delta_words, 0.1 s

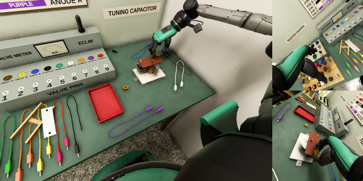R 137 358 490, 0 100 0, -97 0 -23, 18, tips 15 31 124, 24 64 125, 6 64 125, -10 43 56, -22 42 51. L -454 191 -25, 0 100 0, 46 0 -89, 96, tips 15 12 123, 21 -106 124, 4 -106 125, -13 -107 122, -28 -104 102. Base. Head -28 47. Camera 1262, 6 81 58, 100 -7 0

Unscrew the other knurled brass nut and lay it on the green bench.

R right 0 ccw 32 close 14t501510497i499494498m501494498r500499500l500500500 L right 0 B500500500
